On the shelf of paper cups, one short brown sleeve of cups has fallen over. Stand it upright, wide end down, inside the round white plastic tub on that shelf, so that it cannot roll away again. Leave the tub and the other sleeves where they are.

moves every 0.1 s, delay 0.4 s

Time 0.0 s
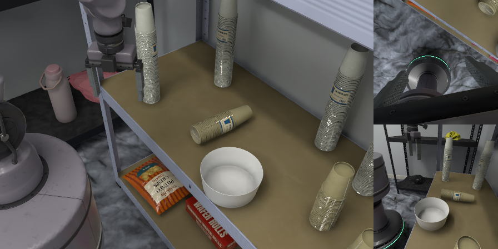C544 R453665452500600500599500485110e421541405

hold
R509506503500503500500
R523514509501509499500
R534520513501513499500
R537522514501514498500
R539523515502515498500
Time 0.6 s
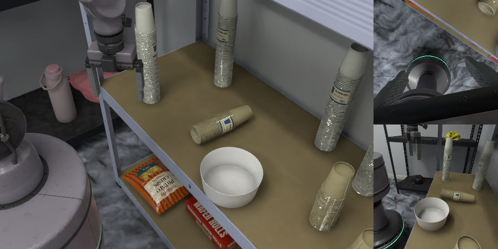C544 R453666452500600500599500485110e421541405

R540524516503515498500
R541525515503516498500
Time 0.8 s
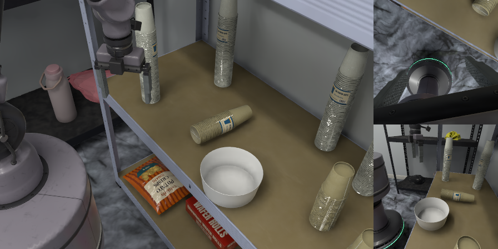C544 R461671455500600500597500474110e428545411

R541525515502516497500
R542524515502515497500
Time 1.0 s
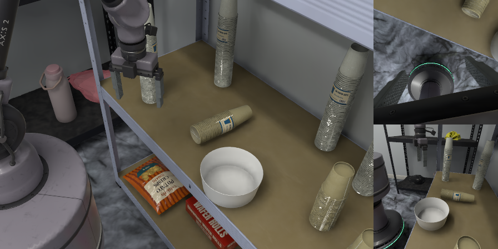C544 R468675457501600501594499466110e431547414

R541525515503515497500
R541525515503516497500
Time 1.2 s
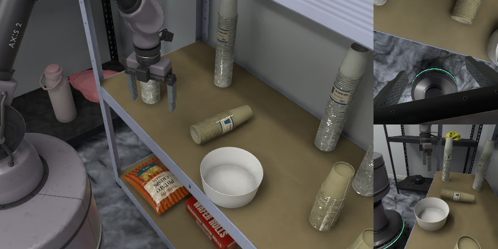C544 R477680461502600502589500455110e437552418

R540524515503516497500
R538523514503514497500
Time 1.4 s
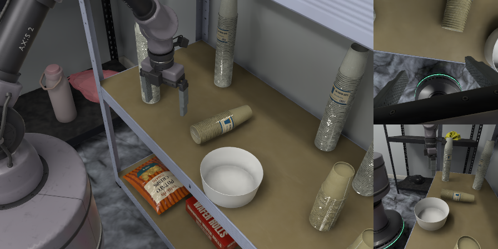C544 R488687465504600503582499442110e447561423

R536522513504513497500
R534520512504513497500
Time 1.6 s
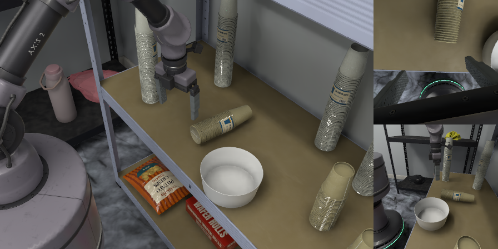C544 R497693468505600504574499433110e453568426

R531518510503512497500
R522513507502508497500
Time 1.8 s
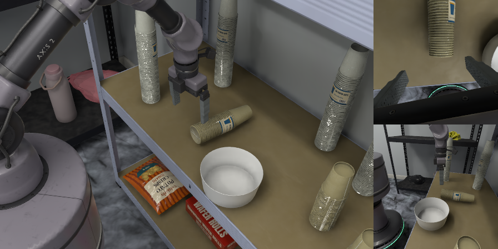C544 R505698471507600505566499425110e458575429

hold
R502500502
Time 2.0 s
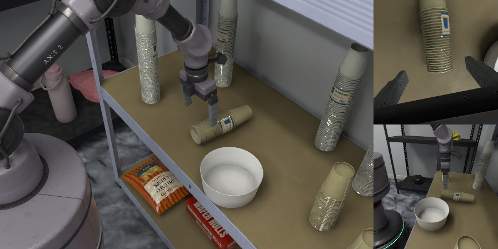C544 R511702473509599506560500420110e460578429

hold
hold
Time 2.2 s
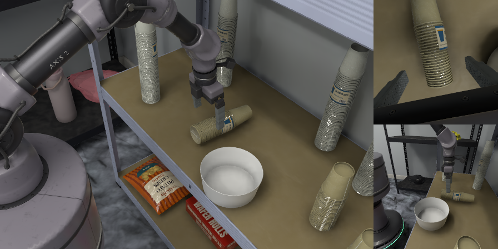C544 R517705474510599506553500415110e463585430

R500500500
R503502502
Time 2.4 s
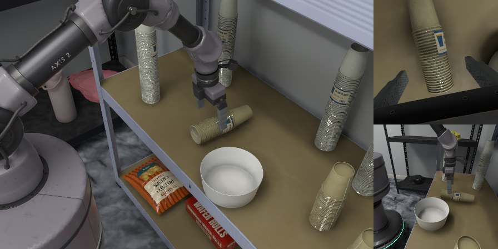C544 R518706475512599507552500415110e464587431

R515509509
R525516516
R528522519
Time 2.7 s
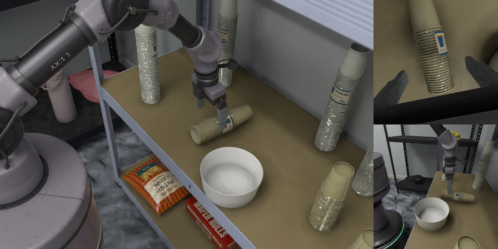C544 R518706475512599507552500415110e464587431

R525524517
R520525513
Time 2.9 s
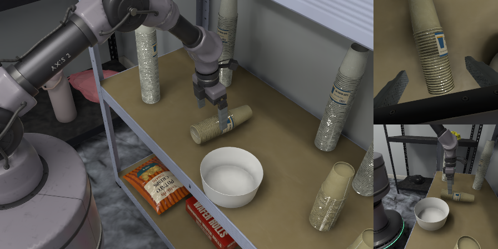C544 R521707477512599507552500415110e465591432

R515524510
R509520507
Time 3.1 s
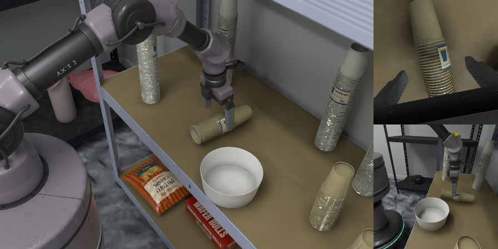C544 R526711480511599507552500415110e467595432

R505515503
R503508501
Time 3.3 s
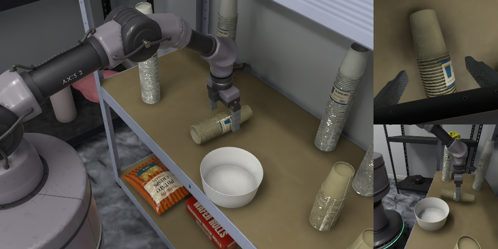C544 R531716483511599507552500415110e469607434

hold
hold
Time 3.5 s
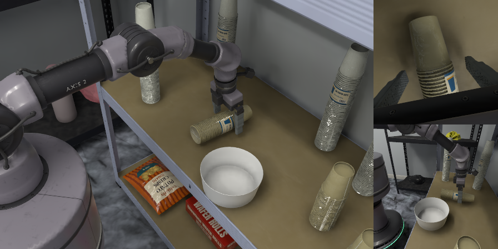C544 R533721485511599507552500415110e470617434

R500500501500501500460
R500500501500501500460
